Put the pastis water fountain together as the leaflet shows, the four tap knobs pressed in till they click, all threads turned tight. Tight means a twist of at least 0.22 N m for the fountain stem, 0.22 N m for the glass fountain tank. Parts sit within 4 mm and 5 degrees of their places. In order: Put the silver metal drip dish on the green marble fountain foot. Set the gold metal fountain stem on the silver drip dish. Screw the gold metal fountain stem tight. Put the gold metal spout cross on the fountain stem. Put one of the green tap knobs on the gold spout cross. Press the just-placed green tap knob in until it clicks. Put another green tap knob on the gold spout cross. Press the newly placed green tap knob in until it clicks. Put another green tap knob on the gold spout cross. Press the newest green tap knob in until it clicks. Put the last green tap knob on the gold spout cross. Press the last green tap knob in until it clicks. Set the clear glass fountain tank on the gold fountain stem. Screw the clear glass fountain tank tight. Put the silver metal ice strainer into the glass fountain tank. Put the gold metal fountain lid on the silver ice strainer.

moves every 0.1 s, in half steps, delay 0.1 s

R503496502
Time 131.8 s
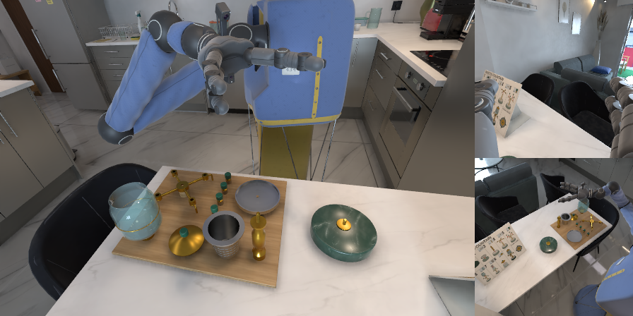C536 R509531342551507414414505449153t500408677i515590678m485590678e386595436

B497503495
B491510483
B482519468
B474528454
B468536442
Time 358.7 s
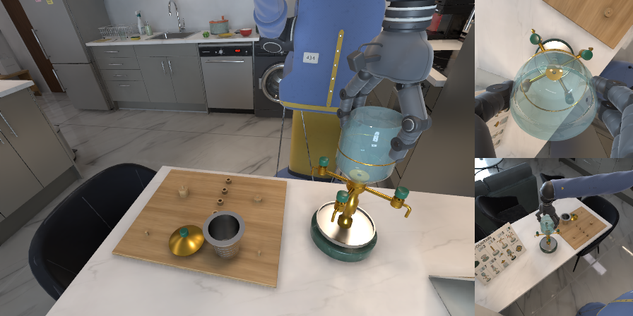C536 R559562348501600499486501599101t500437677i515560678m485560678e512460451

R504496501500604500500
R503496502500602500500
R503498502500600500500
R504498501500600500500e496530479
R504498501500598500500
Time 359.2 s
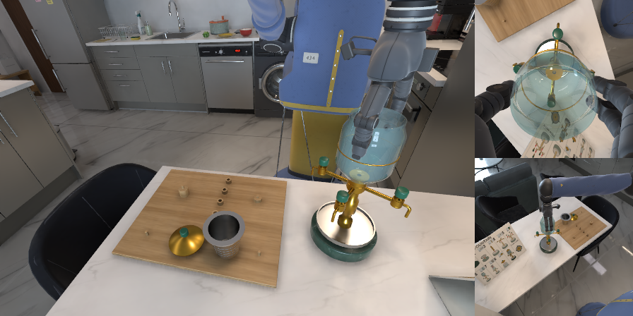C536 R559562348500600499574500567101t500437677i515560678m485560678e506470446

R504496501500596500500e499524484
R503498502501594498500e501514488
R503498502500594500500e505506494
R503498502500594500500e505506494
R503496502500596500500e504506495
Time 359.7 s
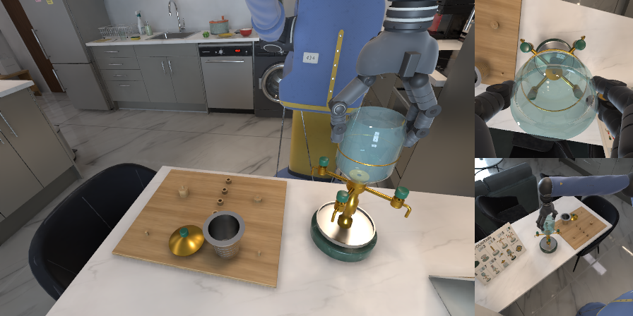C536 R559562348500600500598500482101t500437677i515560678m485560678e505473444

R503496502500596500500e504506495
R503498502498594499500e501504496
R503498502498594499500e502502497
R503496502500596500500e504506495
R504498501500596500500e502508494
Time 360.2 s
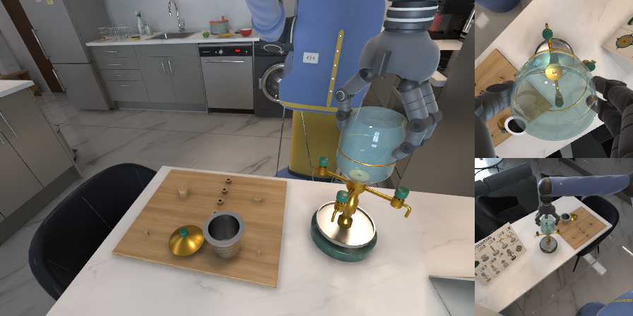C536 R559562348500600500547500412101t500437677i515560678m485560678e505473444

R504498501498594499500e500506497
R503496502498594499500e500504497
R503498502500580500500e501506496
R504498501499544502500
hold
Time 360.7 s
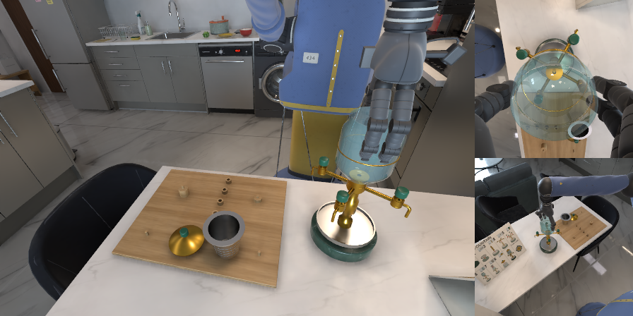C536 R559562348500600501463501407101t500437677i515560678m485560678e505473444

hold
Rt500516500i500488500m500489500
Rt500506500i500495500m500495500
Rt500499500i500501500m500501500e508494503
Rt500498500i500502500m500502500
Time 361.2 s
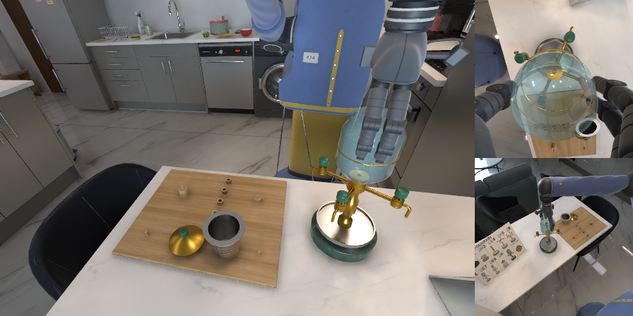C536 R559562348500600500458500409102t500436677i515561678m485561678e505474443

Rt500497500i500503500m500503500
Rt500496500i500504500m500504500
R502498501t500495500i500505500m500506500
Rt500497500m500504500
Rt500499500
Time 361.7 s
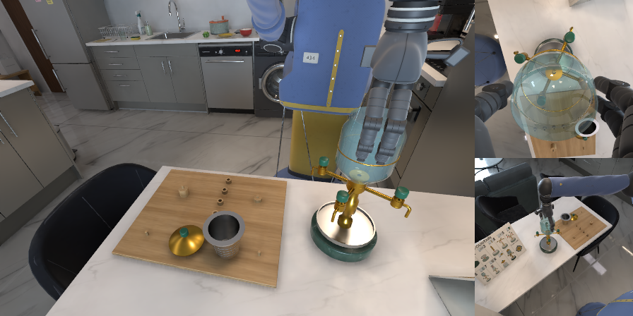C536 R559562348500600500458500409113t500431677i515566678m485567678e505472444

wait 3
R503498502500498500500
R503498502500466500500
R502498501500424500500e515482507
R503496502500402500500
R503496502500398500500e523474513
